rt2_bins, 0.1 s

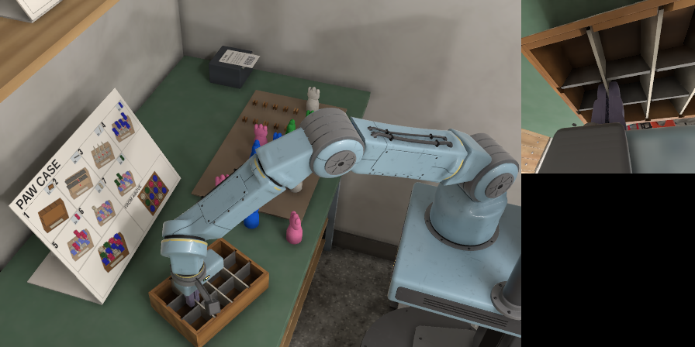R 569 385 849, 0 0 -100, -40 -92 0, 2. Base. Camera 202 998 1866, 24 -69 -68, -94 -34 1

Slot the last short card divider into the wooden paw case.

0 128 128 128 128 128 128 194 128 128 128
